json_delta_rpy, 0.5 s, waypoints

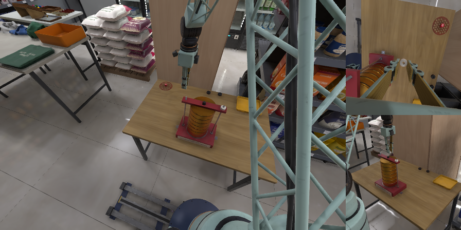R 740 394 295, 2 1 -100, 100 0 2, 27. Base. Camera 51 235 854, 58 21 -79, 34 -94 0

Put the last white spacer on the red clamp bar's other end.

{"arm": {"position": {"x": -115.6, "y": -39.5, "z": 86.7}, "rotation": {"roll": -0.6, "pitch": 1.4, "yaw": 0.0}, "grip": 0.14}, "base": {"forward": 0.0, "left": 0.1, "turn_left": 0.0}}
